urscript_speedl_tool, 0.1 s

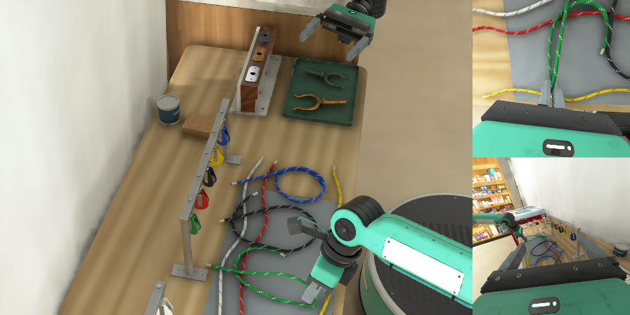R 206 776 1140, -59 7 -80, -80 -1 59, 110. L 144 993 637, -31 95 -8, 41 21 89, 5. Base. Camera 1031, 0 70 71, 100 0 0

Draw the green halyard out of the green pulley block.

speedl(in_tool([0.000, 0.000, 0.000, 0.00, 0.00, 0.00]), a=5) # right
rq_move(0) # right
speedl(in_tool([0.000, 0.000, 0.000, 0.00, 0.00, 0.00]), a=5) # left
rq_move(255) # left
set_base([0.000, 0.000, 0.00])
